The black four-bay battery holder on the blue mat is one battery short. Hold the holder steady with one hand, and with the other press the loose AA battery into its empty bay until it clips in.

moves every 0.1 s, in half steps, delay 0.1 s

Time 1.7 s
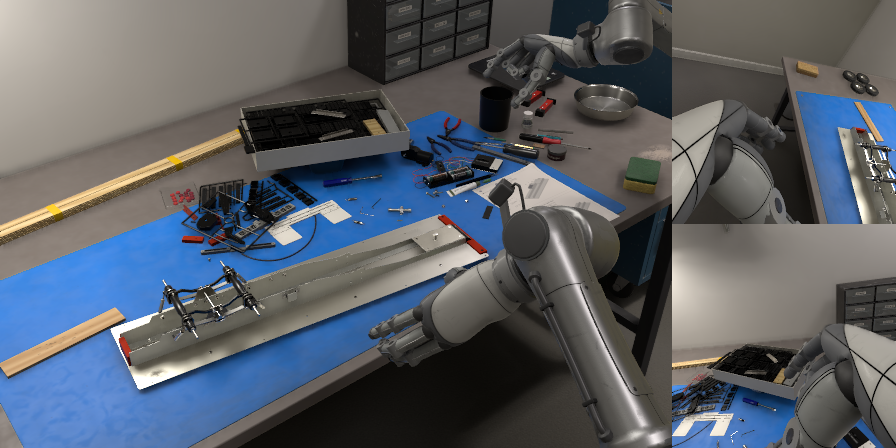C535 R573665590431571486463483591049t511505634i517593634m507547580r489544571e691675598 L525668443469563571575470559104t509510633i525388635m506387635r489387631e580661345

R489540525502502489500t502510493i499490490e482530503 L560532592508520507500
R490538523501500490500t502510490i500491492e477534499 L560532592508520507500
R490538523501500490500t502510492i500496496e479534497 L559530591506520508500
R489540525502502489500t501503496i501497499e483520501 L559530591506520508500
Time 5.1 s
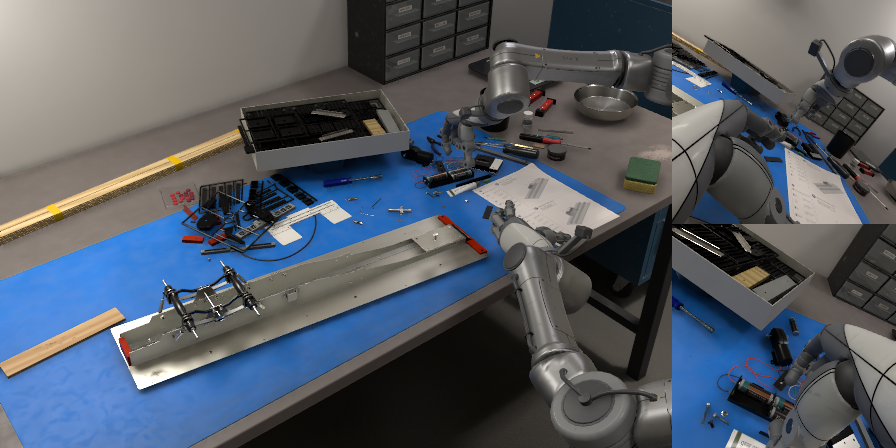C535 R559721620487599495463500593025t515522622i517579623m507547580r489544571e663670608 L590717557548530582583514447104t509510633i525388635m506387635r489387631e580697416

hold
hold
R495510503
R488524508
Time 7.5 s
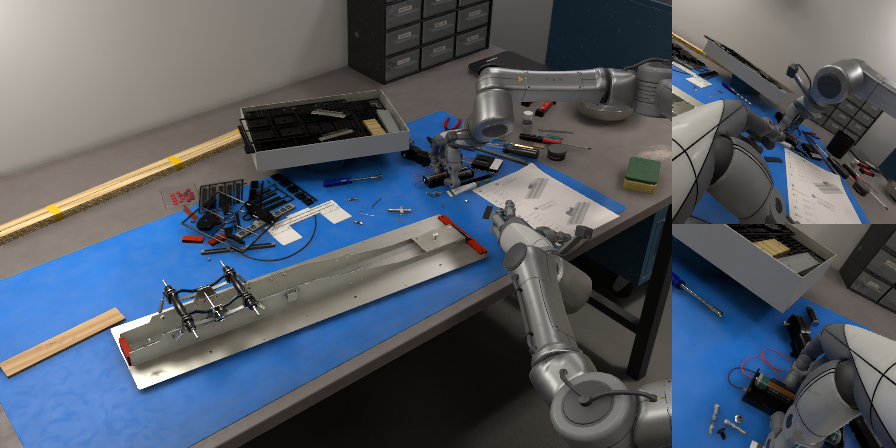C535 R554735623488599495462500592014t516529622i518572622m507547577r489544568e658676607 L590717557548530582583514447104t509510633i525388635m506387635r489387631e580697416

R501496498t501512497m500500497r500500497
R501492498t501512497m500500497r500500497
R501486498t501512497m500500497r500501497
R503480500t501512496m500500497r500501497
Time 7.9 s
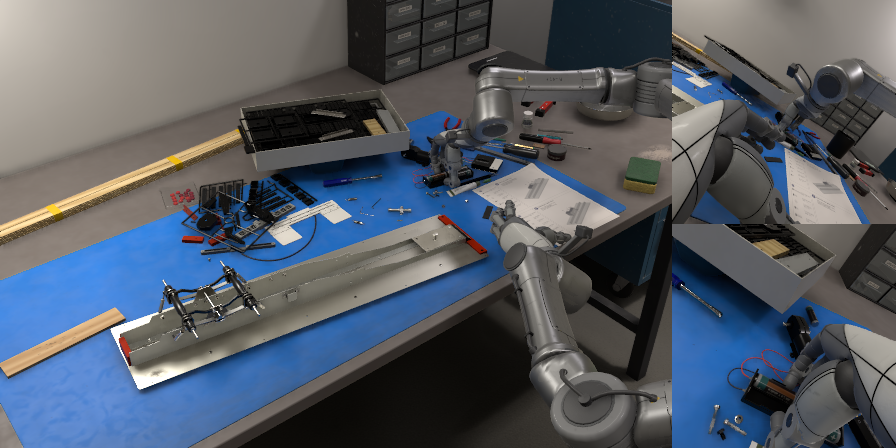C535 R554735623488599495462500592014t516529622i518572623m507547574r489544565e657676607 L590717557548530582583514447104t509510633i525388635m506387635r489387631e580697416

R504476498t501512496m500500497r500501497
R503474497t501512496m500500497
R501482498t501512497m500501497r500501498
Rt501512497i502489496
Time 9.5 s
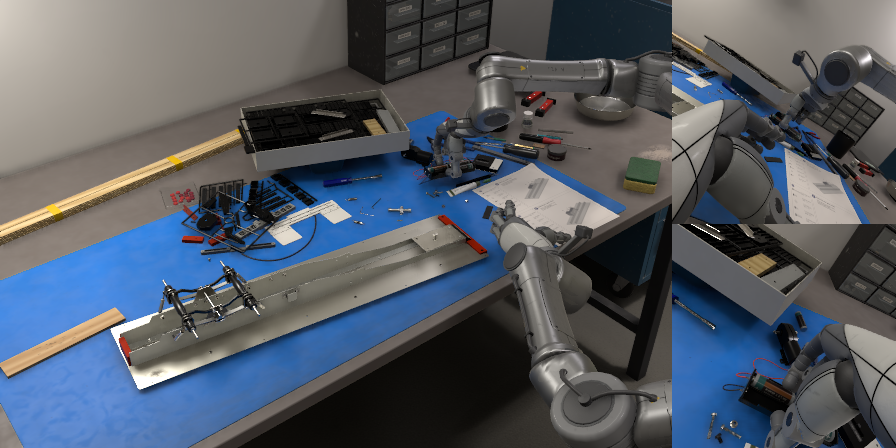C535 R555728622487599496469500595014t516530622i518572623m507548568r489547560e657672608 L590717557548530582583514447104t509510633i525388635m506387635r489387631e580697416

R512488474500536497500t501511497e467508501
R512490474500536497500t501511496e463508500
R512492474498538499500t501512496e461494503
R512492474498538499500t501512496e458476506
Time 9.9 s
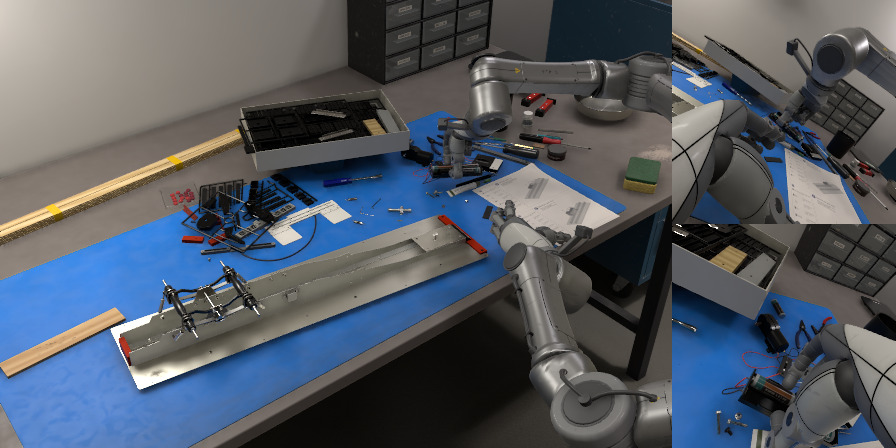C535 R557726617487599499494500600014t516530622i518572623m507548568r489547560e652673608 L590717557548530582583514447104t509510633i525388635m506387635r489387631e580697416

R512492471500538497500t501511497e454466508
R511494469500536497500t501511497e451466505
R512496471500536497500t501511497e451472502
R511498472498538499500t501512496e456476502
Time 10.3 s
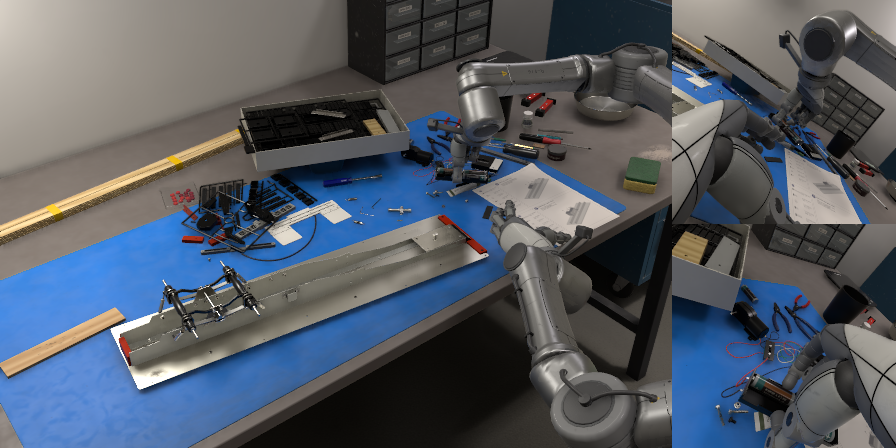C535 R559725611488599503524500597014t516530622i518572623m507548568r489547560e641666610 L590717556548530582583514447104t509510633i525388635m506387635r489387631e580698416

R509498471498538499500t501512496e453480499
R508498472498536499500t501512496e453484496
R508500472500536497500t501512496e456490496
R508502472498538499500t501512496e460500494
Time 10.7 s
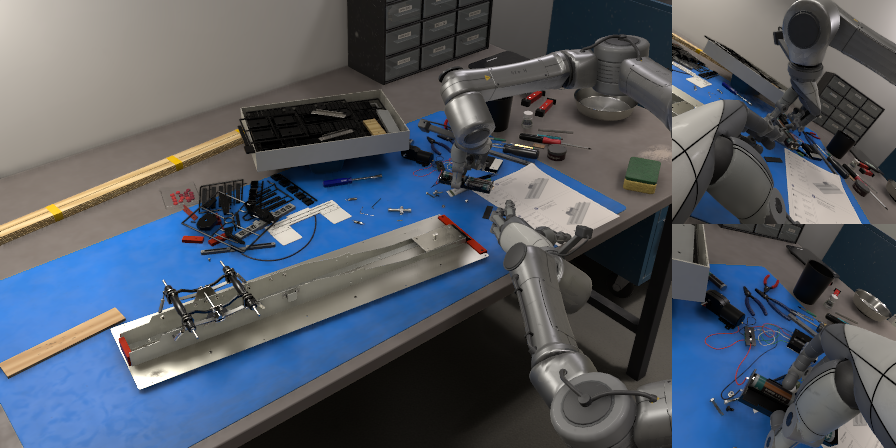C535 R561725606489599505546501589014t516530622i518572623m507548568r489547560e634663610 L590717557548530582583514447104t509510633i525388635m506387635r489387631e580698416

R507504474498538499500e463504494
R505506476498536499500e458492493
R503506476498536499500e458486493
R503506476498536499500e461486493
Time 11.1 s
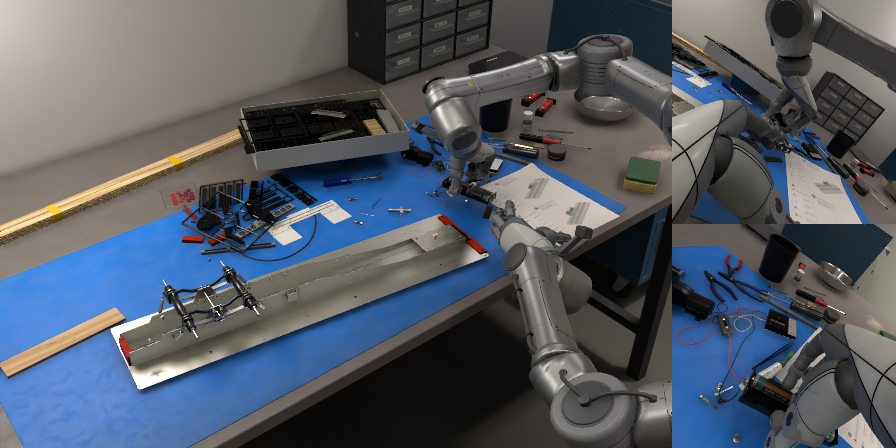C535 R562727601492599508570500571014t516530622i518572623m507548568r489547560e624661608 L590718557548530582583514447104t509510633i525388635m506387635r489387631e580698416

R503506479498536499500e463492491
R501508480498536499500e465498491
R499510480498538499500e468504491
R497512482498538499500e471510491
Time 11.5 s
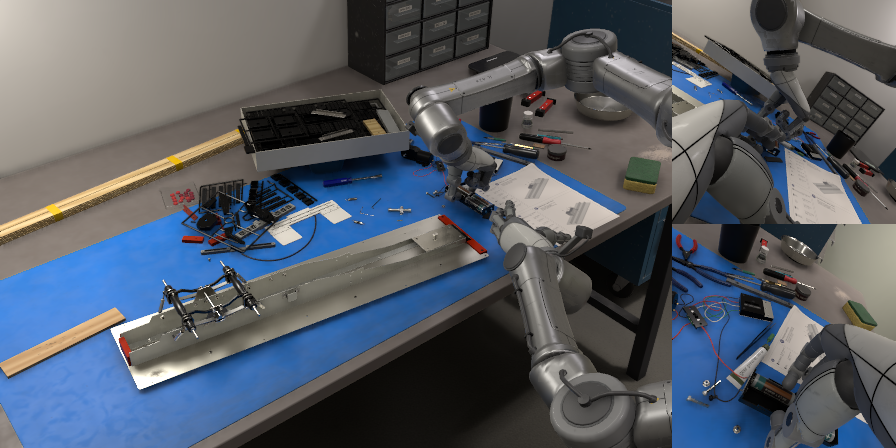C535 R562729597494599509585500553014t516530622i518572623m507548568r489547560e619660607 L590717556548530582583514447104t509510633i525388635m506387635r489387631e580698416

R496512483500536500500e474516491
R499514486500524500500e484514494
R502514489499512502500e490504496
R504510493e496498499
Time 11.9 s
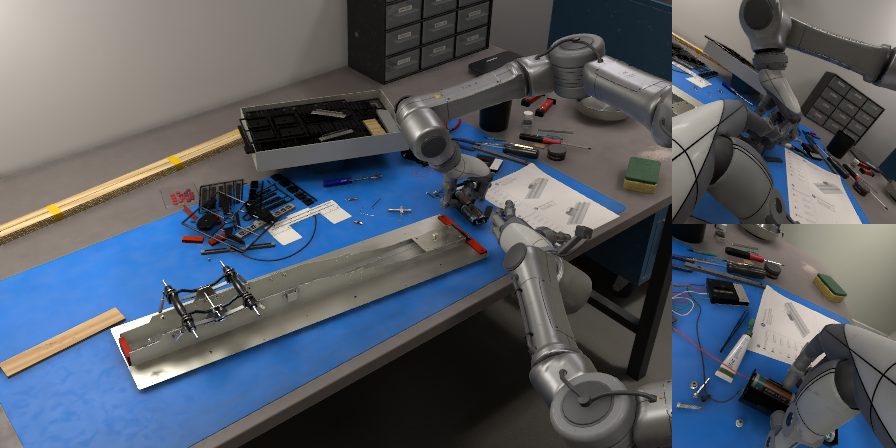C535 R561732594497599510595499531014t516530622i518572623m507548568r489547560e614662605 L590718557548530582583514447104t509510633i525388635m506387635r489387631e580698416

R504506498e496496499
Re496496499
hold
hold
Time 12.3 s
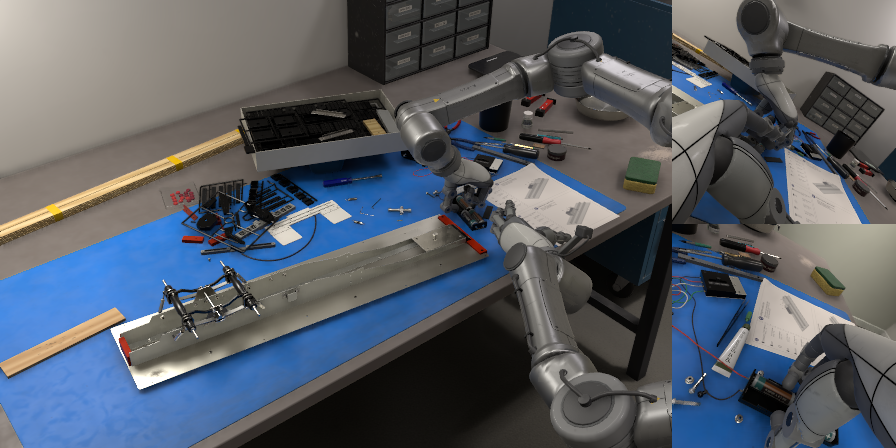C535 R561734593497599510596500529014t516530622i518572623m507548568r489547560e613660605 L590717556548530582583514447104t509510633i525388635m506387635r489387631e580698416

R501500498t501510497i501490497
Rt500504499i500496499
Rt500499500i500501500
hold
Rt500499500
Rt500498500i500502500
Rt500497500i500503500
Rt499496500i499505500
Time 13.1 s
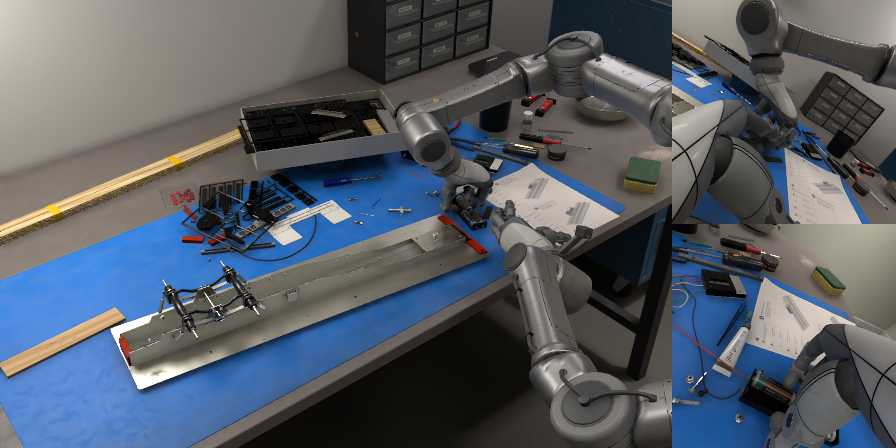C535 R561734593497599510596500530018t516528622i518574623m507548568r489547560e613660605 L590717557548530582583514447104t509510633i525388635m506387635r489387631e580697416

Rt499496500i499503500m500499503r500499503
Rm500499506r500499505
R503496500t500499500m500500506r500499506
R502482501m500500507r500499506e497486500
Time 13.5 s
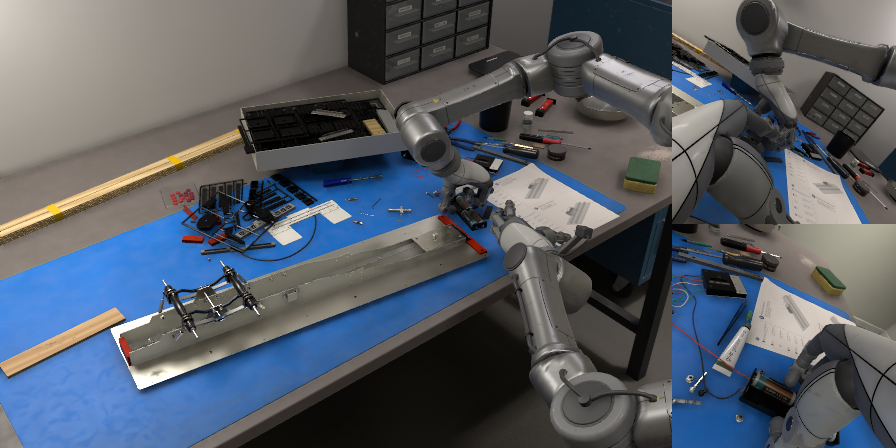C535 R561734593497599509596500530022t515524622i517577623m507547572r489546564e613660605 L590717557548530582583514447104t509510633i525388635m506387635r489387631e580697416

R500462506m500500506r500499505e494462500
R497438524502490501500r500498504e499422502 Le498496506
R496424550505480504500m500500503e511404502
R494420569506474508500r500499502 L504490498e499498504
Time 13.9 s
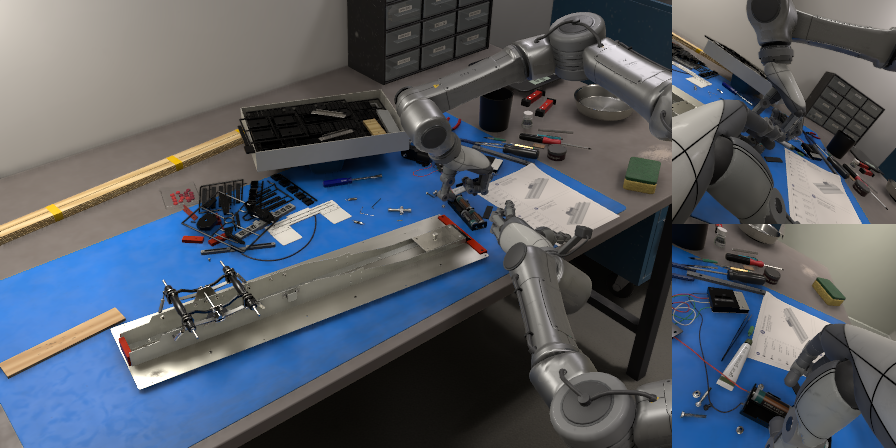C535 R561726597496599510594501534022t515524622i517577623m507547579r489544570e613652606 L590718557548530582583514447104t509510633i525388635m506387635r489387631e580697416

R491430580506472508500 L503480500e499498502
R488442590506474508500 L502470501e497494503
R485448593506476508500 L499462502e493486505
R486454596508476507500 L500458503e489478506
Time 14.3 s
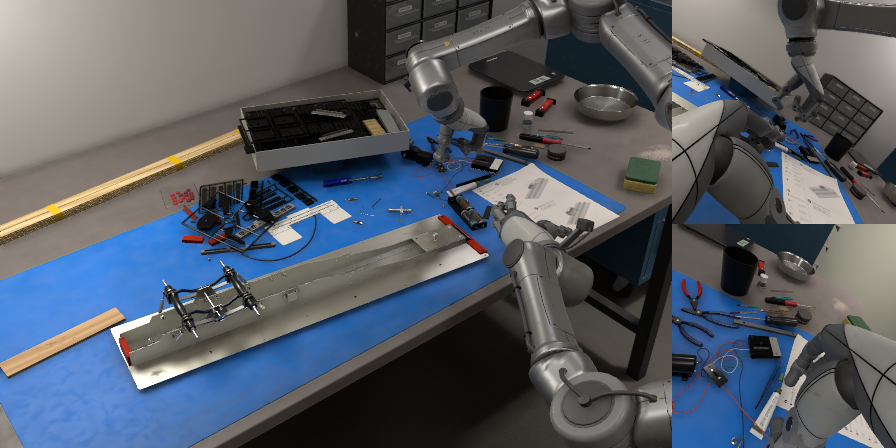C535 R557711617487598513585504553022t515524622i517577623m507547580r489543571e619628604 L590712557548531582583514447104t509510633i525388635m506387635r489387631e579697416

R484458598508476507500 L499456504
R483464599505476507500 L496458507502498501500
R483468602505478507500 L495458512
R482470603506478508500 L493460515e486462519
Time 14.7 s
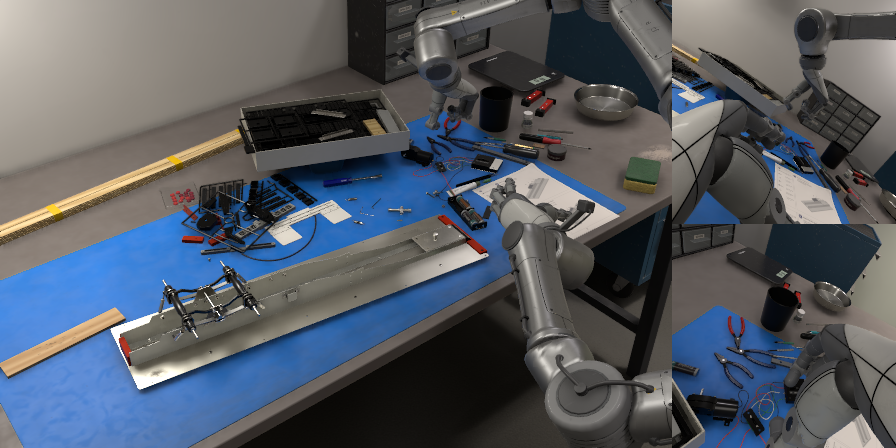C535 R553704638481597513574505567022t515524622i517577623m507547580r489543571e622620602 L589704559547530583584514447104t509510633i525388635m506387635r489387631e577692418

R480474602508478509500 L491462516e485454524
R479476601509476508500 L490464521
R476480601508476507500 L487468524
R473484601506474508500 L483472525502498501500
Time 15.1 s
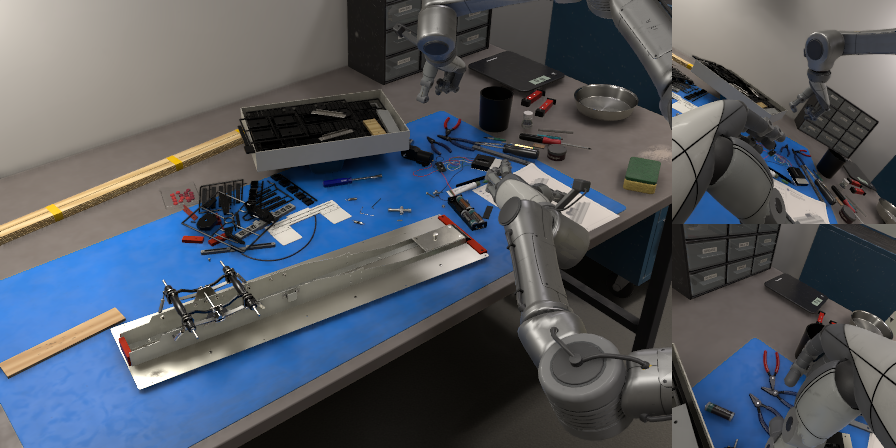C535 R547699659475596513562506579022t515524622i517577623m507547580r489543571e622621603 L586697563547530583584514447104t509510633i525388635m506387635r489387631e574684422

R472488600508474509500 L484476528
R475492584508480509500 L486482525
R477496563506490505500 L490488518
R487500534503496503500 L496494507
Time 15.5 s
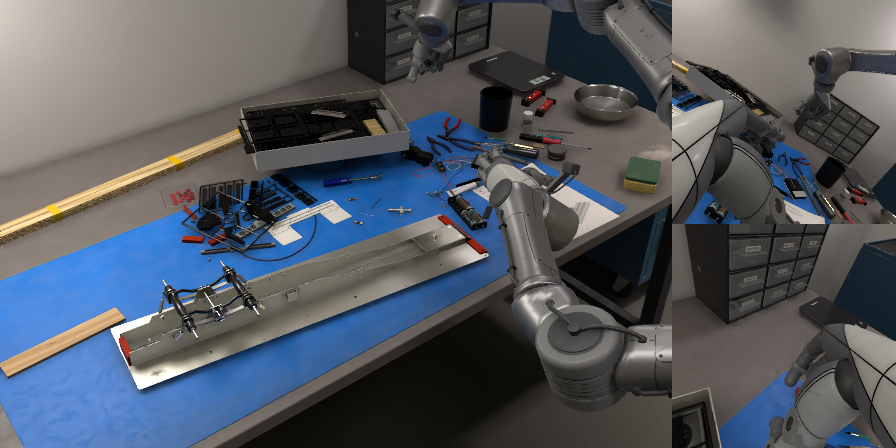C535 R542697676469594512550506586022t515524622i517577623m507547580r489543571e620628604 L583693568546530583584515448104t509510633i525388635m506387635r489387631e574679426

hold
R503500497
hold
hold
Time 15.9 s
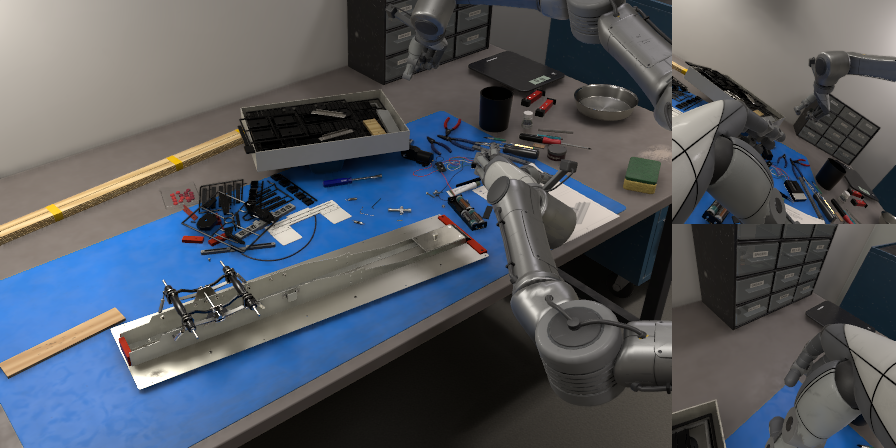C535 R540697678468594512549505587022t515524622i517577623m507547580r489543571e618632605 L582693569546530583584515448104t509510633i525388635m506387635r489387631e574678428

hold
hold
L501498498
R504498495
hold
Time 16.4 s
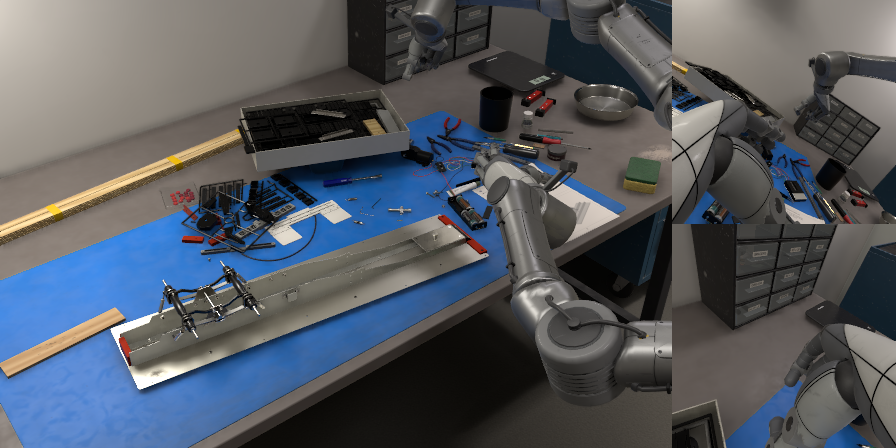C535 R540697678468594512549505587022t515524622i517577623m507547580r489543571e618633605 L582693569546530583584515448104t509510633i525388635m506387635r489387631e574678428

hold
hold
R504498498 L504500498
R504508498e494522500 L504510498e500508506
R504524498e494538500 L504524498e500522506
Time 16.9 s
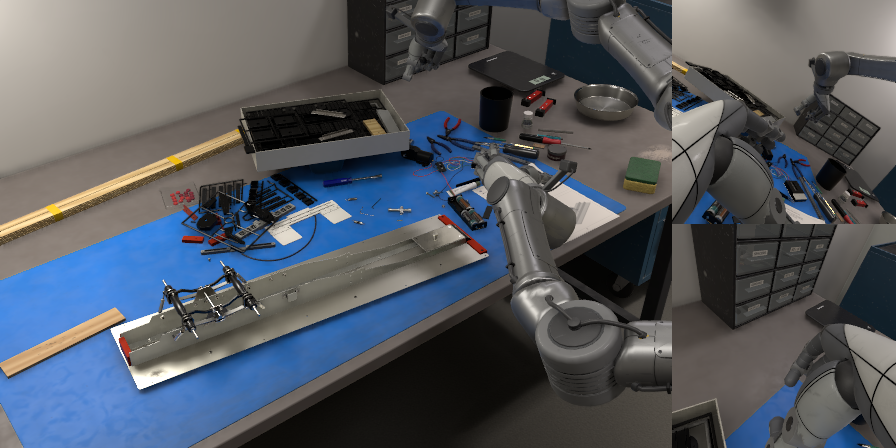C535 R540698678468594512549505587022t515524622i517577623m507547580r489543571e618633605 L582693569546530583584515448104t509510633i525388635m506387635r489387631e574678428

R504538498e494550500 L501538498e500536506
R504550498e496558502 L501548498e502544504
R503552497e496560502 L501554498e503546505
R503542497e494554500 L504544498e500540506
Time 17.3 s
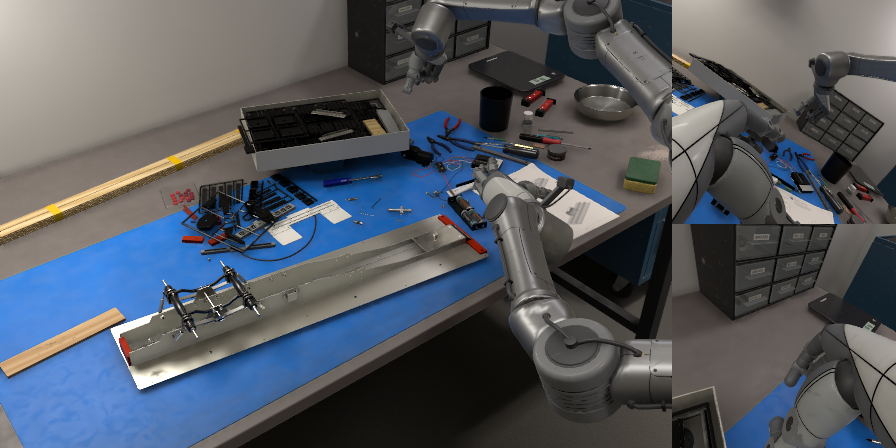C535 R541707678468594512549505587022t515524622i517577623m507547580r489543571e618640605 L582703569546530583584515448104t509510633i525388635m506387635r489387631e574686428

R503536497e494552500 L503538497e499538504
R504538498e496554502 L503540497e499540504
R504540498e496556502 L501542498e500538506
R504540498e496554502 L503542500e500538506
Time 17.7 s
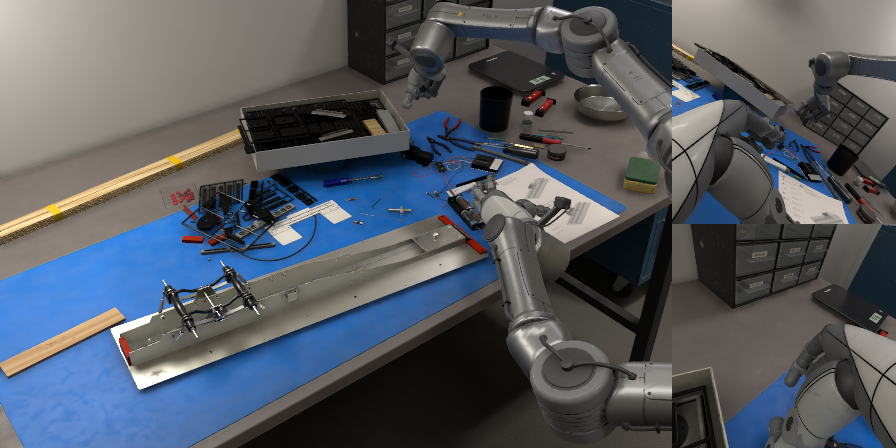C535 R541716678468594512549505587022t515524622i517577623m507547580r489543571e618649605 L582712569546530583584515448104t509510633i525388635m506387635r489387631e574695428

R504540498e494552500 L503540500e500538506
R503532497e494550500 L503534497e499536504
R503520497e497542500 L503520497e496524505
Re497524500 Le497506503
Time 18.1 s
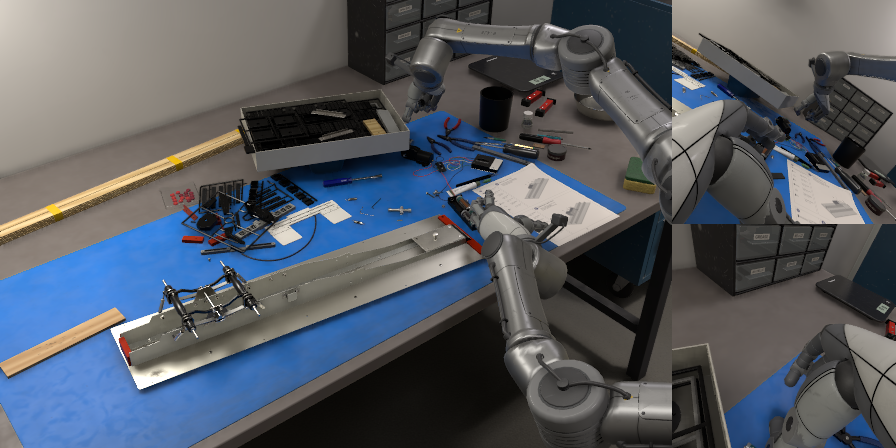C535 R540725678468594512549505587022t515524622i517577623m507547580r489543571e618658605 L582720569546530583584515448104t509510633i525388635m506387635r489387631e574704428

hold
hold
hold
hold
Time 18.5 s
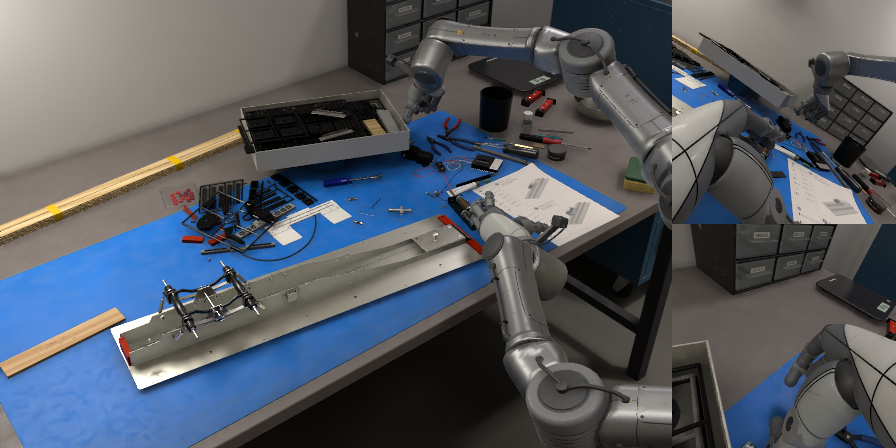C535 R541725678468594512549505587022t515524622i517577623m507547580r489543571e618660605 L582720569546530583584515448104t509510633i525388635m506387635r489387631e574705428

R496502486t500503500i500498501 L499504504
R490506475t500501500i500500501 L498508509
R487512470t500504499i500497499m500500498r500500498 L498510509
R488514471t500501500i500498500m500499500r500500499 L496512507
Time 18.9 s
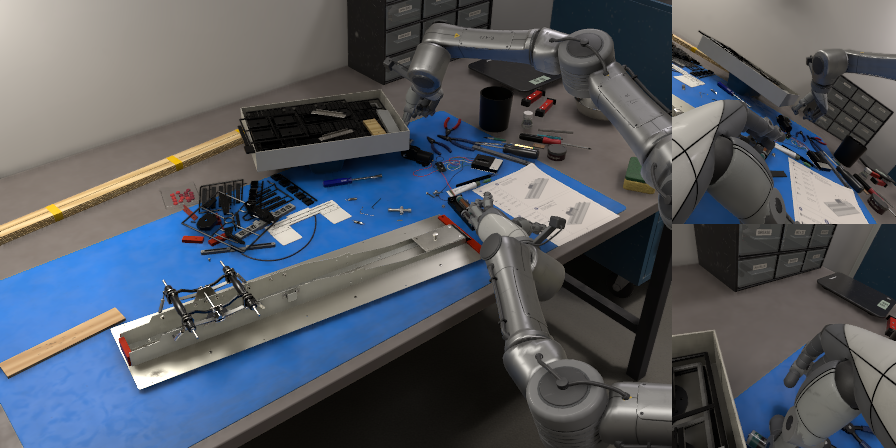C535 R538727674468594513549505587020t516526622i517576624m507547580r489544571e618660605 L582722570546530583584515448104t509510633i525388635m506387635r489387631e574705429

R491518474t500501500i500498500m500499500 L499512507
R491522477498500499500t500503500i500496500m500500499r500500499 L500512506
R494528482t500501500i500499500m500501500r500500501 L502514504
R496530486t500503499i500497499m500501499r500500499 L500516503
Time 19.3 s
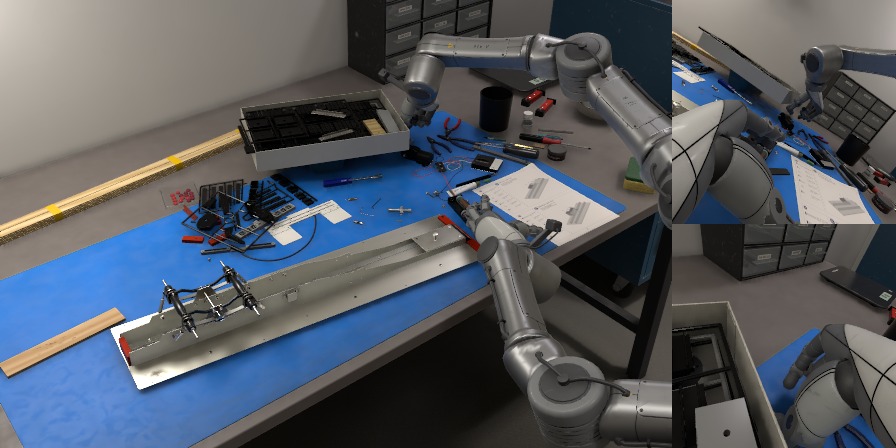C535 R536732670469594512549505587015t516529622i518573623m507547579r489543570e617663605 L581725572546530583584515448104t509510633i525388635m506387635r489387631e575706431

R500524494t500499500i500501500m500500501r500500501 L500514500
R503516497m500500501r500500501 L501508498501500498500
R503508497
R503504497498500499500
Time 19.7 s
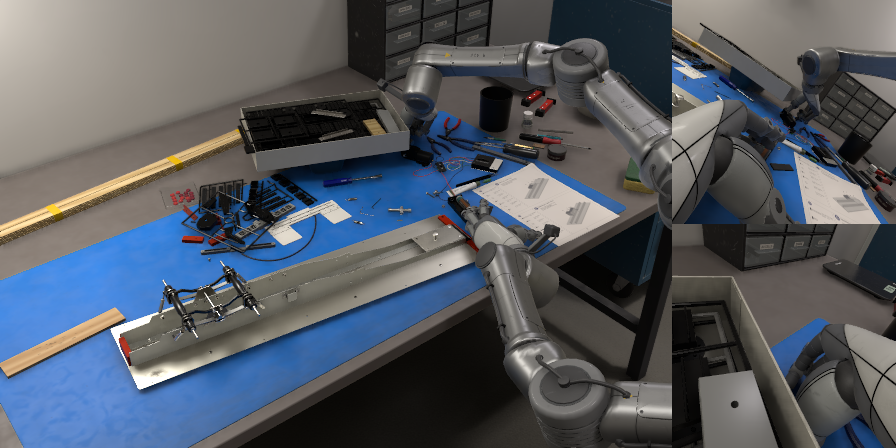C535 R536735669469594512549505587016t516528622i518573623m507547580r489543571e616665605 L581727572546529584584515448104t509510633i525388635m506387635r490386631e576707431

Ri499501501
Lr498501500
R503502497500500500500t500501500
R503502497501500498500t501504500i500497501 L501502498r497501500
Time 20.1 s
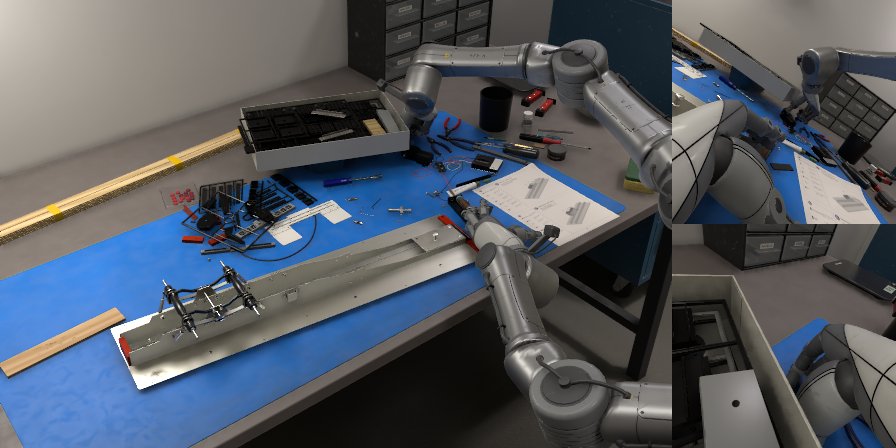C535 R536735669469594512549505587016t516528622i518573622m507547580r489543571e616666605 L581727572546529584584515448104t509510633i525388635m506387635r490386631e576707432

R503502497504502498500 L501504498r497501501
Rt501504500i500497501
Rt501504500i500497501 Lr496501501
Rt500504500i500496501
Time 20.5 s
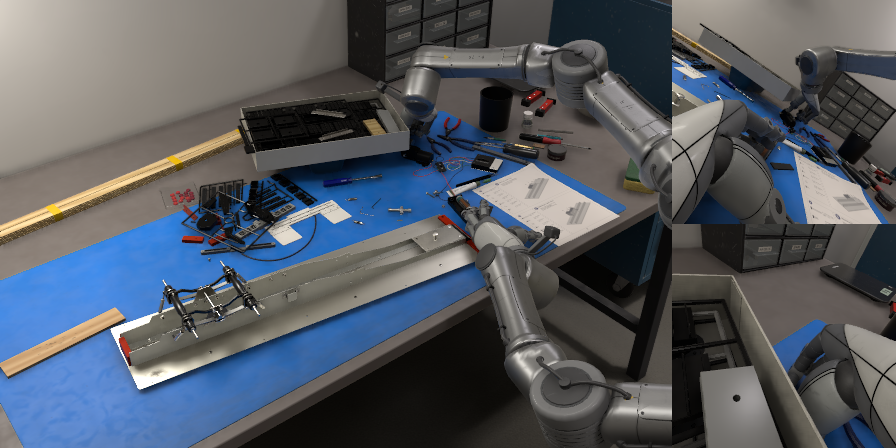C535 R536735669470594514550502587010t517533622i518570623m507547580r489543571e616666605 L581727572546529584584516448104t509510633i525388635m506387635r490386631e576708432

Rt500504501 L503502500
Rt500504501i500496501 Lr495502501
Rt501505500i501496500
Rt501506500i501496501 Lr495502501
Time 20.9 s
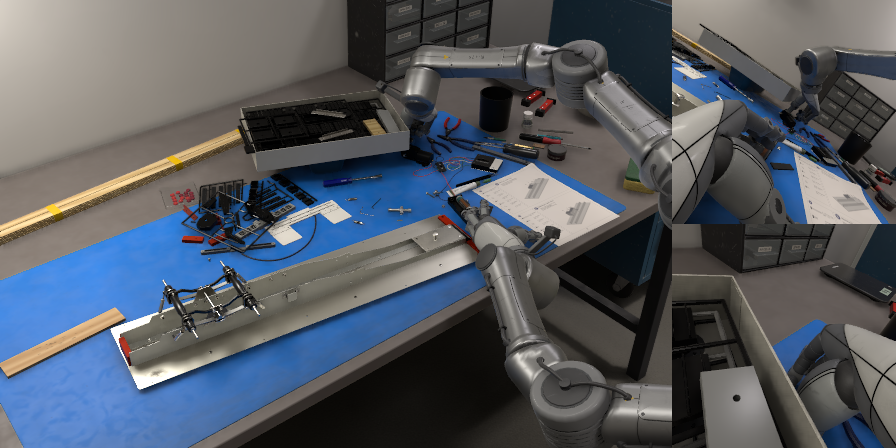C535 R536735669470594514550503587004t517537623i518566623m507547580r489543571e616666605 L581727572546529584584516448104t509510633i525388635m506387635r490386631e576708432

Rt500501499i499500500 Lr495502501
Rt500503499i500498499m500500499r500500499
Rt500504498i500496498m500500496r500500497 Lr495503501
R501498498
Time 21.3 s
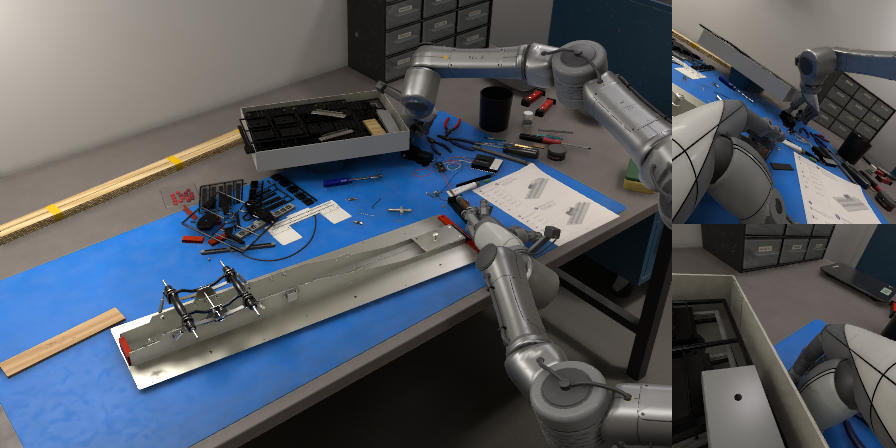C535 R536736669470594514550503587002t518538622i519565623m507547579r489543571e616666605 L581727572546529584584516448104t509510633i525388635m506387635r490386631e576708432

R503494500t500504499m500500497r500500497 Lr494503500
R505486504t500504499m500500497r500500497
R508476509t500503499i500498499m500500497r500500497
R513466519m500500497r500501498 Lr494502501
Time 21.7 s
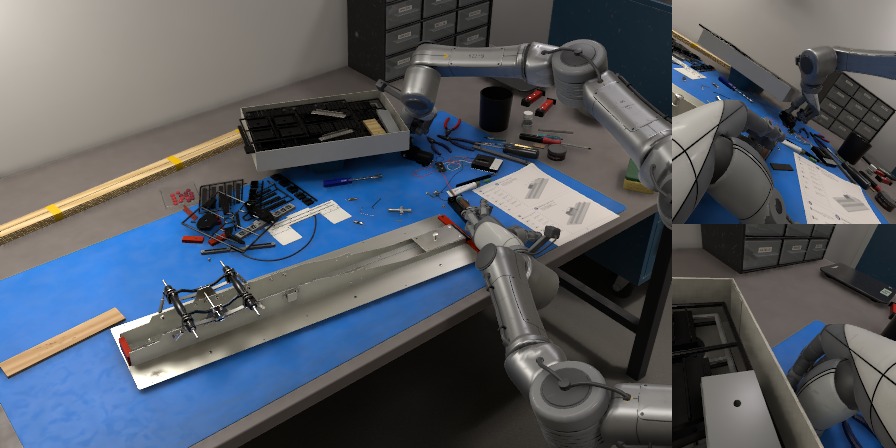C535 R536734670470594514550503587001t518539622i519565623m507547575r489544567e616665605 L581727572546529584584516448104t509510633i525388635m506387635r489387631e576708432

R517460526m500500499
R521456531
R521456531
R513470522
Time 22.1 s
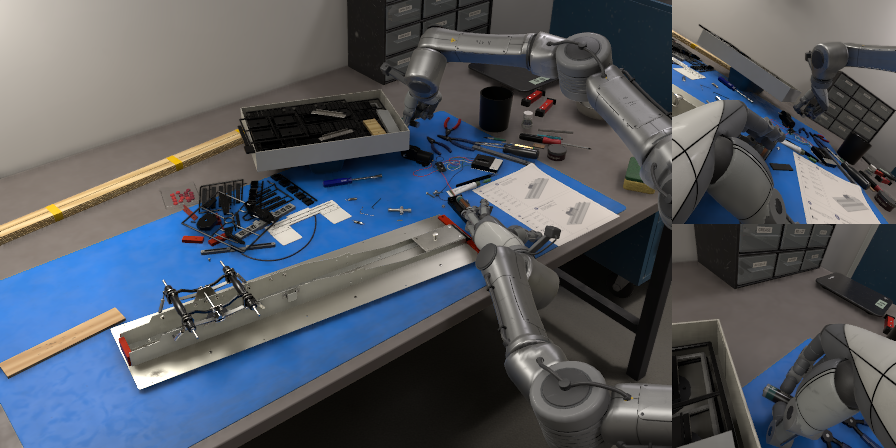C535 R540725677470594514550503587002t518539622i519565623m507547573r489544565e617661605 L581727572546529584584516448104t509510633i525388635m506387635r489387631e576708431

hold
R501498498
R503498497
R504496498 Lr495502501
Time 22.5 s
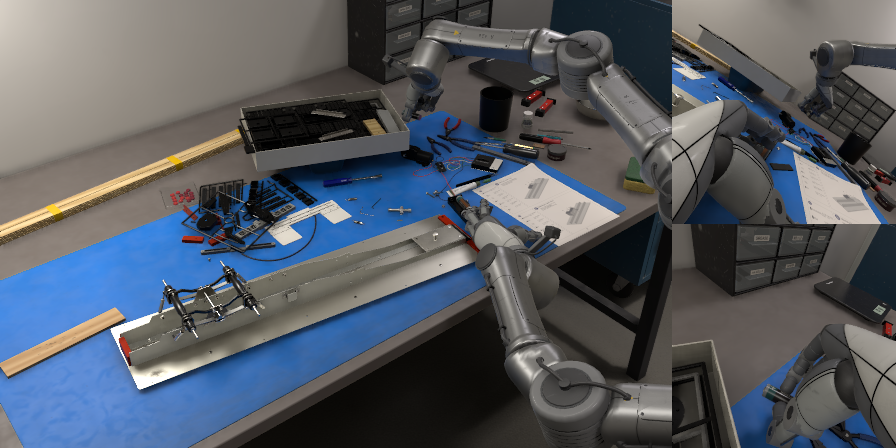C535 R540724678470594514550503587002t518539622i519565623m507547573r489544565e617661605 L581727572546529584584516448104t509510633i525388635m506387635r489387631e576708431

R504496495
R509494481497502500500
R515492468497508500500
R518490460492520501500 Lr495503501
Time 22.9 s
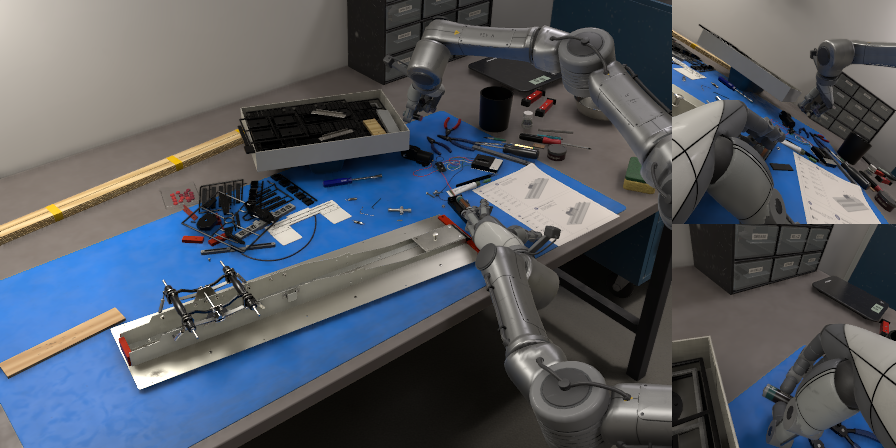C535 R541723674471595514552504585002t518539622i519565623m507547573r489544565e619658605 L581727572546529584584516448104t509510633i525388635m506387635r489387631e576708431

R516492461485528503500 L501504498
R514494462482534503500
R516494463483536504500t500503499
R517494462483536504500t500503499i501497499r500500499
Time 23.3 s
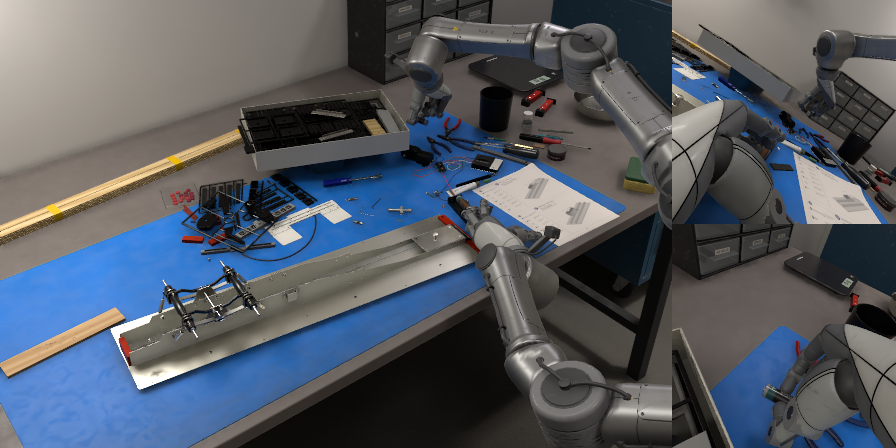C535 R544722667471595510570513571002t518539622i519565623m507547573r489544565e618658604 L581727572546529584584516448104t509510633i525388635m506387635r489387631e576708431

R517492462485536505500t500504499i501496499m500500499
R516494461485538505500t500504499r500501498
R516494461486538507500t500504499m500501498
R516494461488538508500t500504499
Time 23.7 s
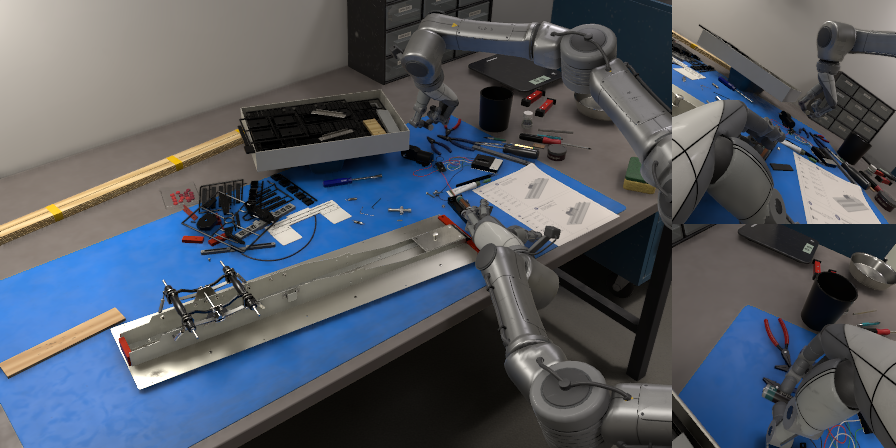C535 R547722659469595509585523548001t518539622i519565623m507547572r489545563e618657604 L581727572546529584584516448104t509510633i525388635m506387635r489387631e576708431

R516494461488538508500 Lr495502501
R516494461489536509500
R514496462492536509500
R514494462492538509500
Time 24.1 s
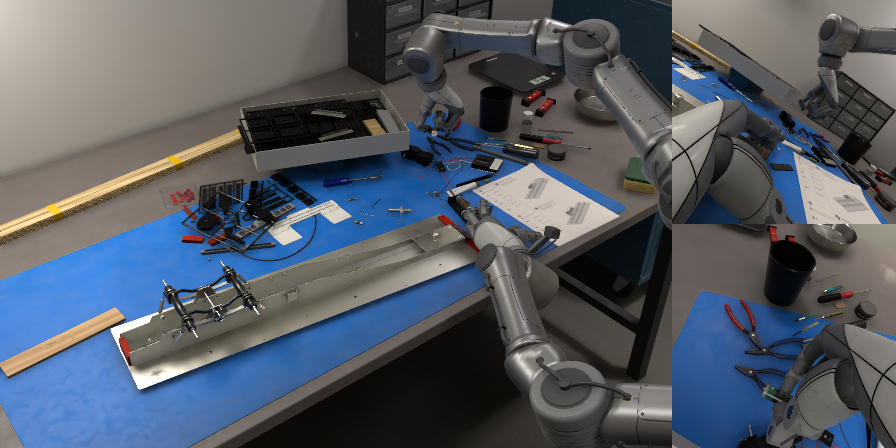C535 R549721651466593512592531523002t518539622i519565623m507548571r489545563e620654604 L581727572546529584584516448104t509510633i525388635m506387635r489387631e576708431

R514494462492540509500
R514496462493538508500
R514496462495538509500
R514498462496538507500
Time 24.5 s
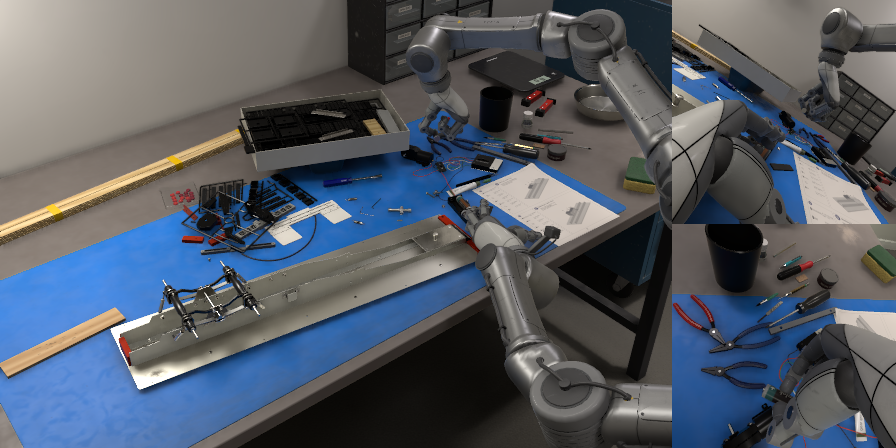C535 R552720644464592518593537496002t518539622i519565623m507548571r489545563e622648603 L581727572546529584584516448104t509510633i525388635m506387635r489387631e576708431

R513496464496540507500
R512496462498538506500
R512496462498538506500
R512496465499538504500
